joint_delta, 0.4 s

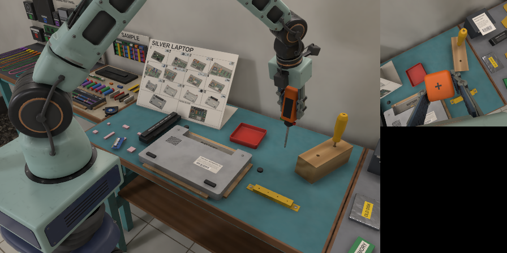R joints 42 39 5 88 7 34 -26, 556 -375 231, 33 -11 -94, -31 -95 0, 41. Torso joints 444. Base. Camera -277 -503 709, 72 41 -56, 49 -87 -2

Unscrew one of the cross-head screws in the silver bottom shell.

R493422548674505413455491 B500500500
